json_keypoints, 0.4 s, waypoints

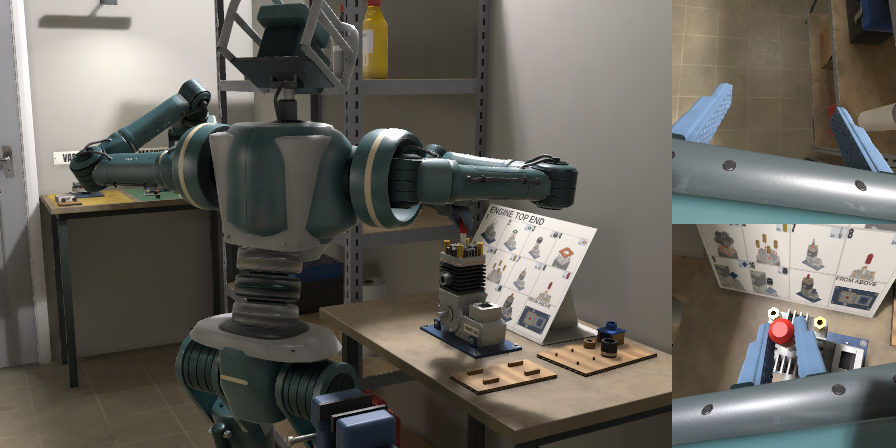R 493 -171 277, 66 -9 -75, -15 -99 -1, 20. L 339 530 422, 46 49 -74, 72 -69 0, 95. Base. Camera -1178 -864 612, 83 52 -18, 53 -85 -1
{"right": {"points": [414.4, -159.8, 367.4, 496.0, -151.3, 277.6, 490.1, -190.8, 277.4]}, "left": {"points": [284.2, 471.4, 511.1, 381.0, 490.1, 421.7, 297.7, 569.4, 422.1]}, "base": [0.0, 0.0, 0.000]}

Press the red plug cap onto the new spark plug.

{"right": {"points": [413.7, -160.1, 345.8, 494.4, -157.4, 255.9, 490.3, -185.0, 255.8]}, "left": {"points": [284.2, 471.2, 511.2, 381.0, 490.0, 421.9, 297.7, 569.2, 422.2]}, "base": [-0.2, -0.1, 0.000]}
